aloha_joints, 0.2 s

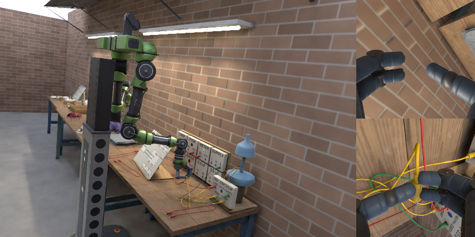R joints 22 -15 101 -15 -92 -18, 386 -374 108, 48 -21 -85, 88 7 48, 2, tips 0 -8 125, 12 11 130, -12 11 130. L joints 59 -4 140 0 -105 -91, 360 504 420, 75 -1 -66, -48 69 -55, 24, tips 0 21 130, 12 -20 131, -12 -20 131. Torso joints 822. Base. Camera -603 -1693 808, 54 82 -19, 84 -52 13
[1.021, -0.073, 2.442, 0.002, -1.829, -1.580, 0.19, 0.000, 0.021, 0.130, 0.012, -0.020, 0.131, -0.012, -0.020, 0.131, 0.376, -0.261, 1.766, -0.264, -1.611, -0.310, 0.01, 0.000, -0.008, 0.125, 0.012, 0.011, 0.130, -0.012, 0.011, 0.130, 0.822, 0.000, 0.000, 0.000]

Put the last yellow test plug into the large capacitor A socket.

[1.020, -0.073, 2.442, 0.001, -1.830, -1.580, 0.19, 0.000, 0.021, 0.130, 0.012, -0.021, 0.131, -0.012, -0.020, 0.131, 0.278, -0.219, 1.767, -0.416, -1.551, -0.610, 0.00, 0.000, 0.009, 0.112, 0.012, -0.006, 0.118, -0.012, -0.008, 0.118, 0.822, 0.000, 0.000, 0.000]
